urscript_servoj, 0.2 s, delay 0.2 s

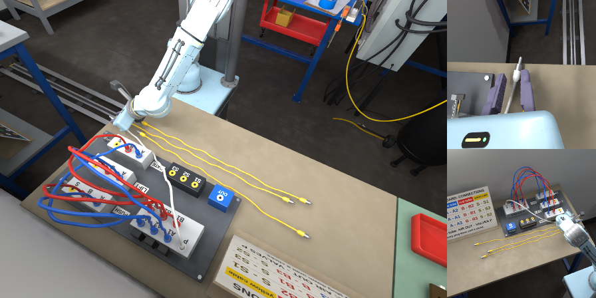R joints -58 36 -51 125 -55 47 -65, 468 -17 32, 16 -78 -60, -98 -19 0, 26. Torso joints 413. Camera 833 500 665, -54 -17 -82, -43 90 9
servoj([-1.0179, 0.6211, -0.8829, 2.1894, -0.9642, 0.8257, -1.1304])
rq_move(162)
set_torso([0.413])

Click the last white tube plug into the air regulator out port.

servoj([-0.9700, 0.6697, -0.8649, 2.1993, -0.9569, 0.7577, -1.0865])
